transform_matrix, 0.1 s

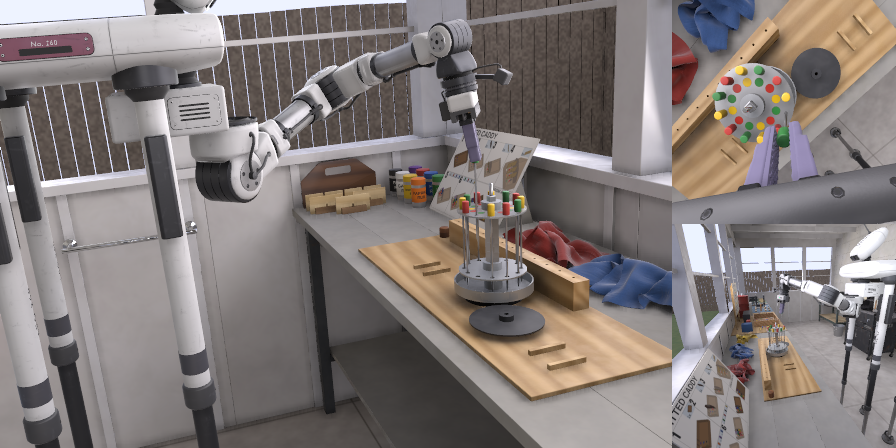R 699 -143 1165, 15 -10 -98, -54 -84 1, 13. Base. Camera 111 -1238 1376, 25 93 -26, 96 -28 -8
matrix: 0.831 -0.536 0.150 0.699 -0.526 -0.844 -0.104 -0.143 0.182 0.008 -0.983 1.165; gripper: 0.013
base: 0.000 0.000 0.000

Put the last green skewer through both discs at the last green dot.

matrix: 0.831 -0.536 0.147 0.699 -0.526 -0.844 -0.105 -0.142 0.181 0.009 -0.984 1.120; gripper: 0.008
